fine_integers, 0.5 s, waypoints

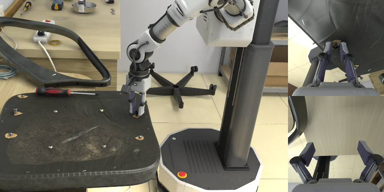R 680 -248 239, 0 0 -100, 0 -100 0, 96. L 438 465 102, 0 0 -100, 86 -51 0, 20. Camera 516 1561 767, -8 -87 -49, -100 6 5
67951,-24768,23935,31388,-16,-32,9600,43755,46547,10222,27301,15488,39,1985

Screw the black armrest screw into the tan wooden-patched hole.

67950,-24760,23930,31398,-15,-15,9600,43752,46547,10231,14314,27954,125,1987
